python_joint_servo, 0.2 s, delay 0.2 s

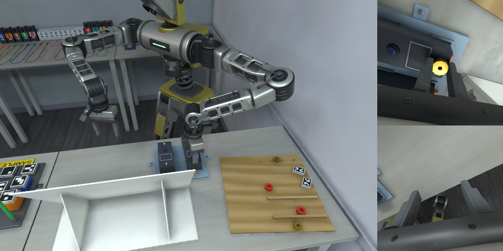R joints 89 13 -99 87 -90 81 -139, 439 0 132, 0 0 -100, 55 -84 0, 68. L joints 84 85 -109 132 72 -72 -166, 284 323 74, 0 0 -100, 59 81 0, 23. Torso joints 436. Base. Camera 790 744 772, -58 -51 -63, -65 76 -2
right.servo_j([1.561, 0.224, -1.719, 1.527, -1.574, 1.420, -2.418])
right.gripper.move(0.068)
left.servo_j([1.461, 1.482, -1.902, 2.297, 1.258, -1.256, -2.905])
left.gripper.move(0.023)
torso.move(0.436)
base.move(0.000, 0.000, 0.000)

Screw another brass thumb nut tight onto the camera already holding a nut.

right.servo_j([1.562, 0.224, -1.719, 1.528, -1.574, 1.420, -2.417])
left.servo_j([1.459, 1.482, -1.903, 2.298, 1.254, -1.254, -2.903])
left.gripper.move(0.038)
